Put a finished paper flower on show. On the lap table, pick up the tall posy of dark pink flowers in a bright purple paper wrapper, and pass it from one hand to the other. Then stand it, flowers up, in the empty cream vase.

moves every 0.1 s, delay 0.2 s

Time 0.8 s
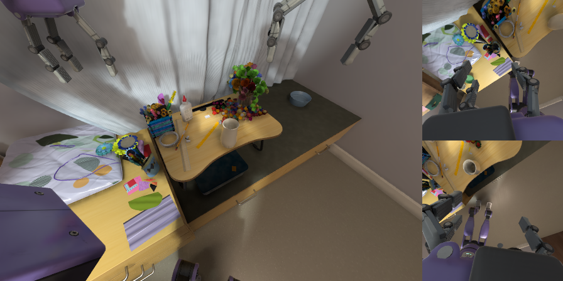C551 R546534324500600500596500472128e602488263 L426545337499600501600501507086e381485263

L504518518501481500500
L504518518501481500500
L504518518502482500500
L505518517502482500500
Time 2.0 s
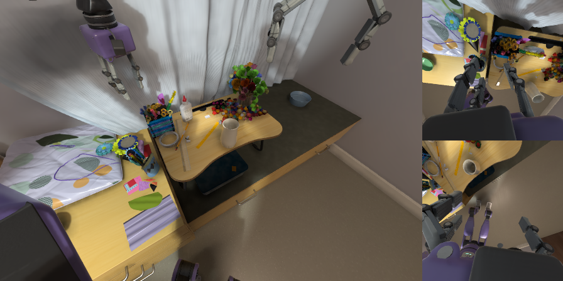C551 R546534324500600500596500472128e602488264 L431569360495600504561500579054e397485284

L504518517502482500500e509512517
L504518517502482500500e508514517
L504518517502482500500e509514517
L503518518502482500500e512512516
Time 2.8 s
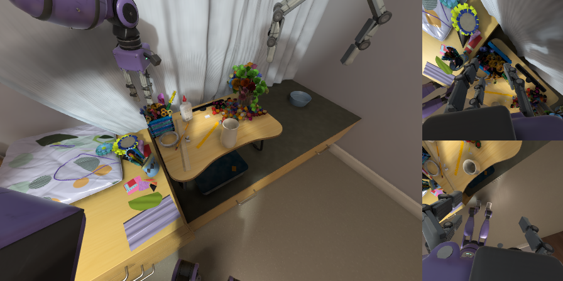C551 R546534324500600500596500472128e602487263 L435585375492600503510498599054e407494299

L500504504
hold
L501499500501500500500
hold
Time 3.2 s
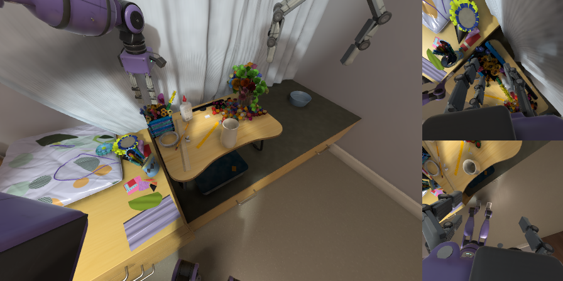C551 R546534324500600500596500472128e602488263 L435588378491600503499497600054e410498303

hold
L499507498
L499518496500499500500e493511502
L498523496e493513503
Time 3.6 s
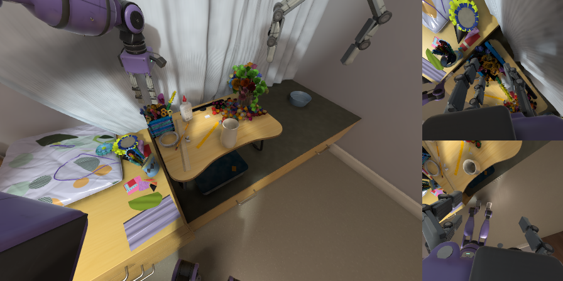C551 R546534324500600500596500472128e602487264 L435588378491600504499496600054e410498303

L499521499
L501517500
L501515500
L500511500
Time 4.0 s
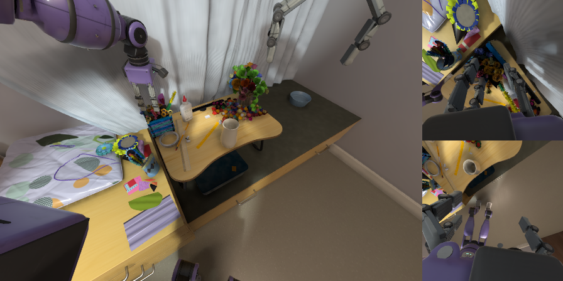C551 R546534324500600500596500472128e602488263 L435597377491600503498497600054e408502304

L499505500
hold
hold
L500500500500500500485
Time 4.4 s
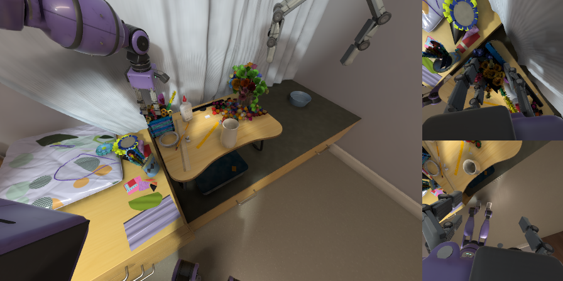C551 R546534324500600500596500472128e602488263 L435601376491600503498496600054e409503305

L500500500
hold
hold
hold
hold
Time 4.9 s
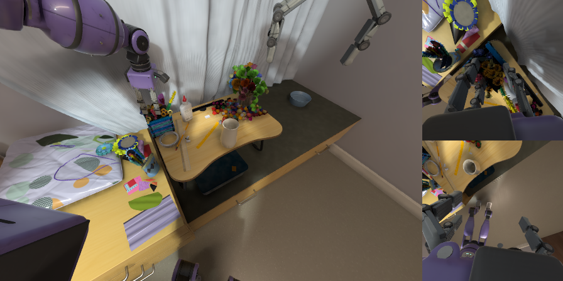C551 R546534324500600500596500472128e602488264 L435601376491600503498496600046e409503305

hold
L500500500500500500494
hold
hold
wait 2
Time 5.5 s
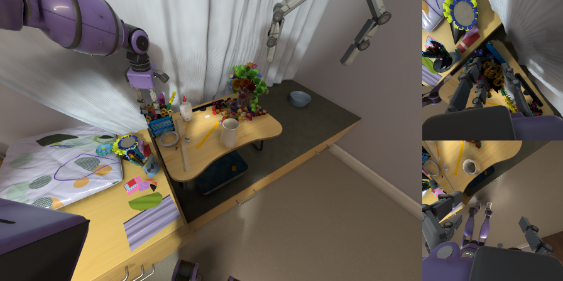C551 R546534324500600500596500472128e602488264 L435601376491600503498496600043e409503305

L500494500
L500486500
L500479500
L500478500
L501485500
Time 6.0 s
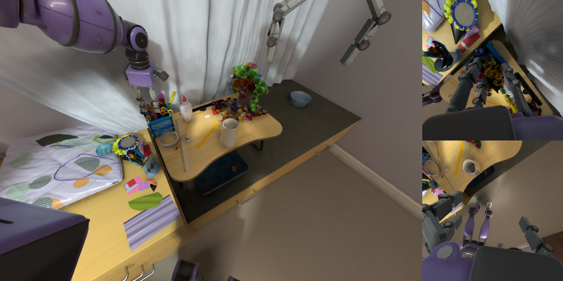C551 R546534324500600500596500472128e602488263 L435598376491600503498496600042e408502304

hold
L500499500
hold
L500501500
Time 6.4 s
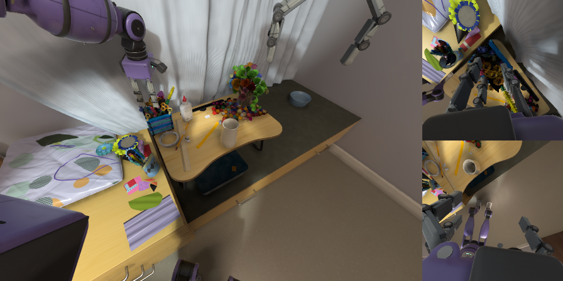C551 R546534324500600500596500472128e602488264 L435592376491600503498496600037e408500303

hold
hold
L497500505500497500517
L495501509500494500500
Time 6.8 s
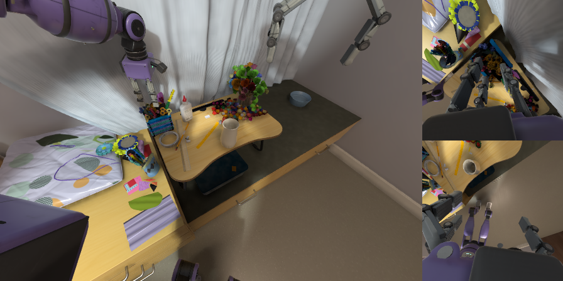C551 R546534324500600500596500472128e602488264 L435592376491600503498496600037e408500303

L496508507
L498515502
L499516500
L500513500
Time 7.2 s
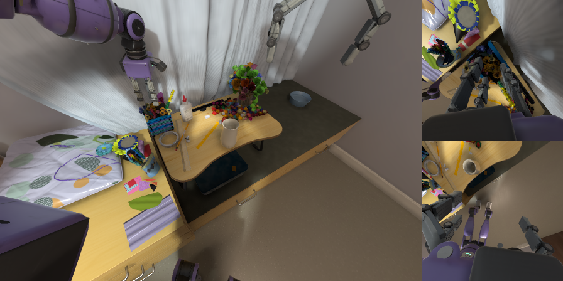C551 R546534324500600500596500472128e602488264 L434593379491600503493497600038e409502304

L500512500
L500511500e499506502
L500507500e498505501
L500503500e498503500
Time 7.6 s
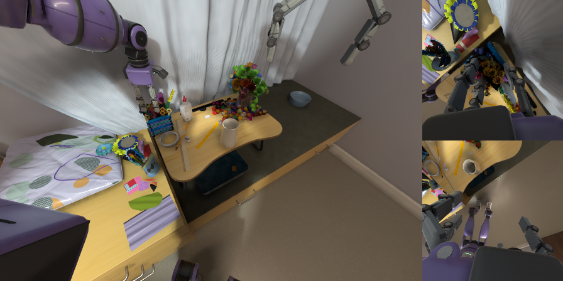C551 R546534324500600500596500472128e602488264 L434600379491600503493497600054e410504306

hold
hold
hold
hold
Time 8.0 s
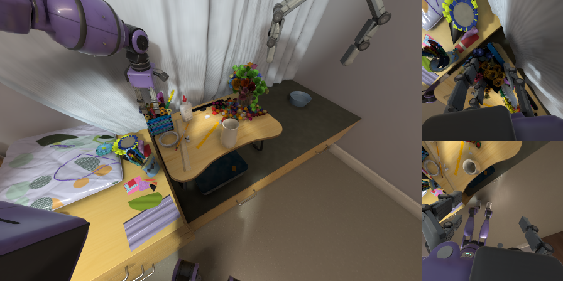C551 R546534324500600500596500472128e602488264 L434602379491600503493497600054e410505306

L500500500500500500485
hold
hold
hold
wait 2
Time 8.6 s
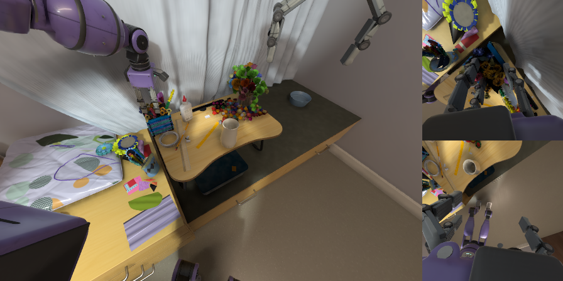C551 R546534324500600500596500472128e602488264 L434601379491600503493496600047e410505306

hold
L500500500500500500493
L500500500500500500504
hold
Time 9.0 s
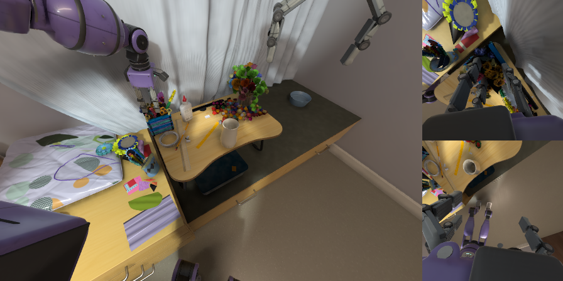C551 R546534324500600500596500472128e602488264 L434601379491600503493497600043e410505306

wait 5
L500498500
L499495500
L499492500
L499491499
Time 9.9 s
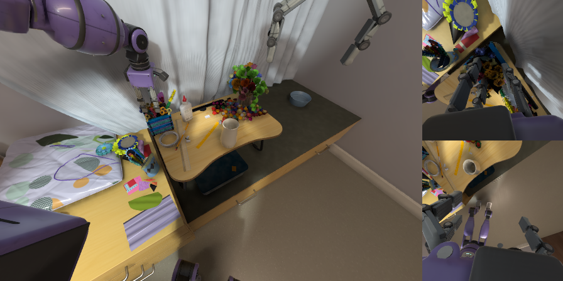C551 R546534324500600500596500472128e602488263 L434601379491600503493497600043e410505306

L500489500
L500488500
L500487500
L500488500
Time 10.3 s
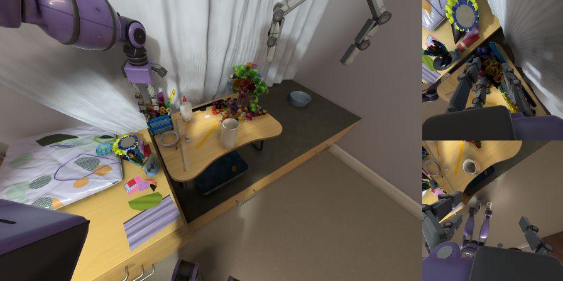C551 R546534324500600500596500472128e602488264 L433597379491600503493496600044e409504305

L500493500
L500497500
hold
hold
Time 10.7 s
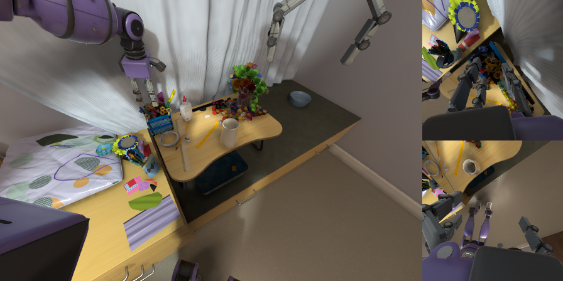C551 R546534324500600500596500472128e602488264 L433593379491600503493496600044e408502304

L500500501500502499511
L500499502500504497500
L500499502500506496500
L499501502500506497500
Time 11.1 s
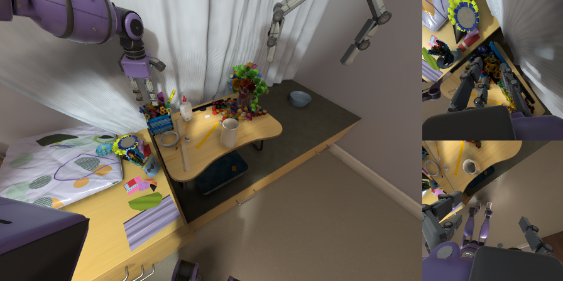C551 R546534324500600500596500472128e602488264 L433592379492600503495497600037e408502304

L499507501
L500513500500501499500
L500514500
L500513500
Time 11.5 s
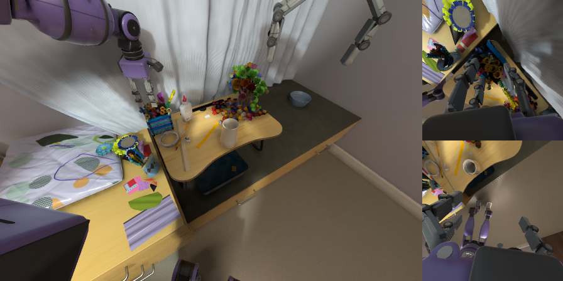C551 R546534324500600500596500472128e602488264 L433594380496600503501497600054e406503304

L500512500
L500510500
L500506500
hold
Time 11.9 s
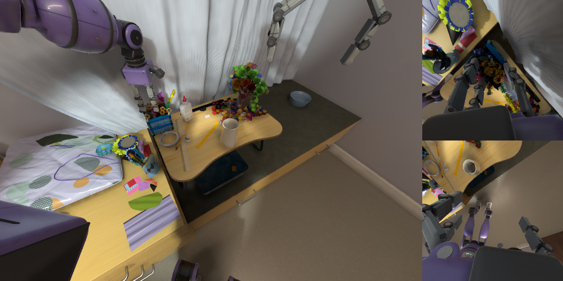C551 R546534324500600500596500472128e602488264 L433600380497600503501497600054e407505305

hold
L500500500
L500500500500500500484
hold
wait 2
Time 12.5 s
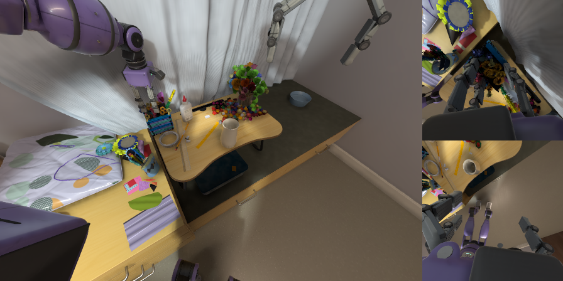C551 R546534324500600500596500472128e602488264 L433601379497600503501497600054e407506305

hold
hold
hold
L500500500500500500495
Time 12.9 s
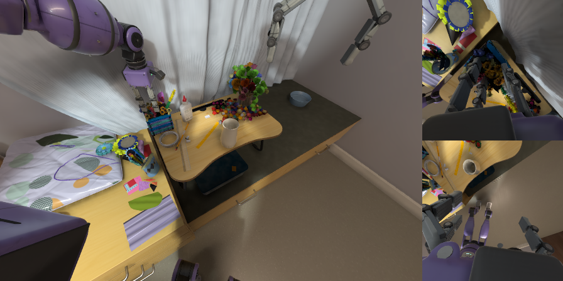C551 R546534324500600500596500472128e602488264 L433601379497600503501497600042e407506305

hold
hold
L500494501
L500487501
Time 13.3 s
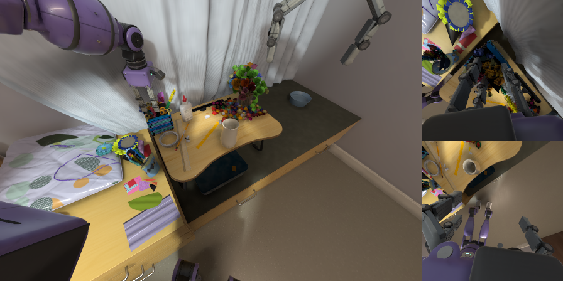C551 R546534324500600500596500472128e602488264 L433601379497600503501497600042e407506305

L500480500
L500478499
L500485500
L500495500
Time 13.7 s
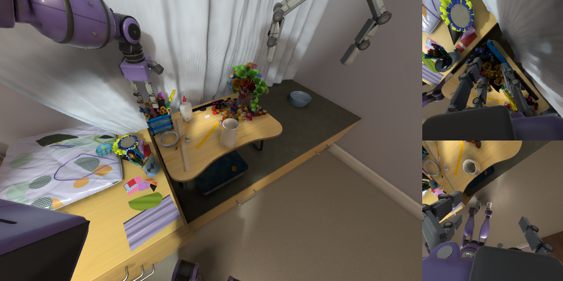C551 R546534324500600500596500472128e602488264 L433594380497600504501496600041e407504304

hold
hold
L500485499501500500500
L501470497503500501500
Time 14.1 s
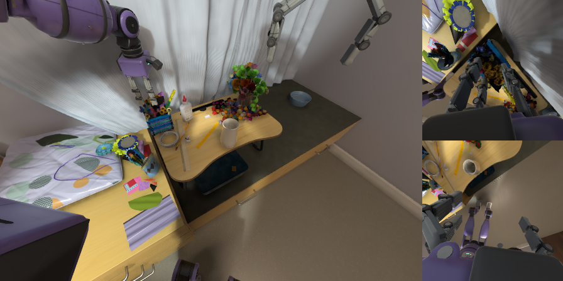C551 R546534324500600500596500472128e602488263 L433592380497600503501497600039e406503303

L503470495505500501500
L502485496
hold
hold
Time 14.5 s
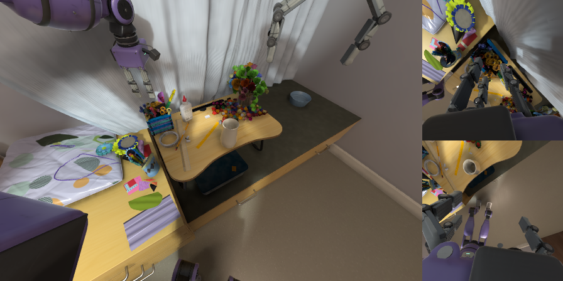C551 R546534324500600500596500472128e602488264 L434582378496600508501492600037e403499300

hold
hold
L500512502497500497517
L500526505494500495500
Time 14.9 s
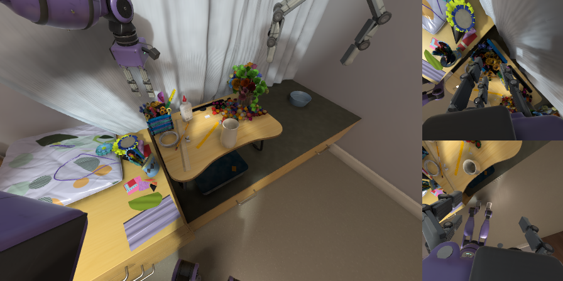C551 R546534324500600500596500472128e602488264 L434582378496600508501492600037e402499299

L499532505494500496500
L500530503497500497500
L500523501499500498500
L500517500
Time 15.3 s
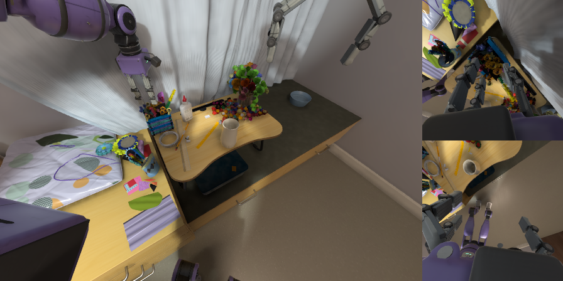C551 R546534324500600500596500472128e602487263 L434592380501600500501500600054e406503303

L500514501
L500513500
L500508500
hold
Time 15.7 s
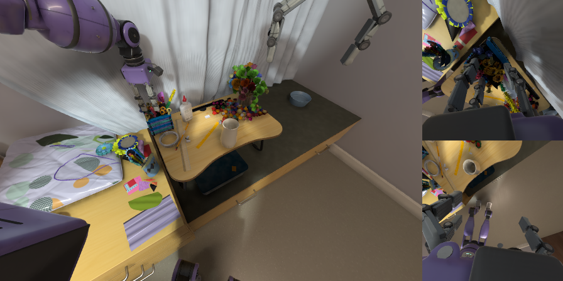C551 R546534324500600500596500472128e602488263 L434600380502600500501500600054e408507305

hold
L500500500500500500486
L500500500
hold
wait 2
